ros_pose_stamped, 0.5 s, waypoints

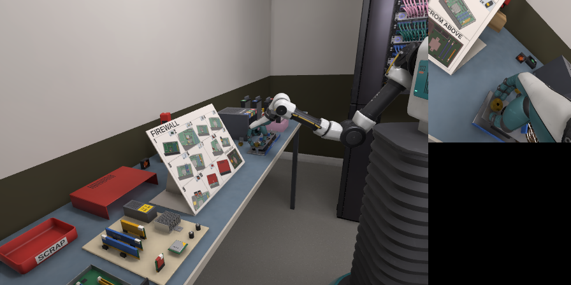R 571 -284 54, 1 1 -100, 97 -25 0, 33, tips 15 23 124, 24 71 125, 6 71 125, -10 40 66, -21 39 59. Base. Camera 563 857 479, 18 -92 -34, -98 -16 -6
pose: {position: {x: 0.5712, y: -0.2838, z: 0.0545}, orientation: {x: -0.791, y: -0.611, z: -0.005, w: 0.001}}
gripper: {position: 0.0335}
thumb: {thumb_x: 0.0151, thumb_y: 0.0225, thumb_z: 0.1239}
index: {index_x: 0.0237, index_y: 0.0712, index_z: 0.1254}
middle: {middle_x: 0.0063, middle_y: 0.0708, middle_z: 0.1253}
ring: {ring_x: -0.0100, ring_y: 0.0399, ring_z: 0.0656}
little: {little_x: -0.0213, little_y: 0.0391, little_z: 0.0594}
base: {forward: 0.0000, left: 0.0000, turn_left: 0.000}

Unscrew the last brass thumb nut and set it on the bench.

pose: {position: {x: 0.5722, y: -0.2827, z: 0.0530}, orientation: {x: -0.998, y: -0.070, z: -0.003, w: 0.001}}
gripper: {position: 0.0247}
thumb: {thumb_x: 0.0151, thumb_y: 0.0265, thumb_z: 0.1239}
index: {index_x: 0.0237, index_y: 0.0662, index_z: 0.1254}
middle: {middle_x: 0.0063, middle_y: 0.0658, middle_z: 0.1253}
ring: {ring_x: -0.0100, ring_y: 0.0399, ring_z: 0.0658}
little: {little_x: -0.0211, little_y: 0.0391, little_z: 0.0597}
base: {forward: -0.0001, left: 0.0000, turn_left: 0.000}
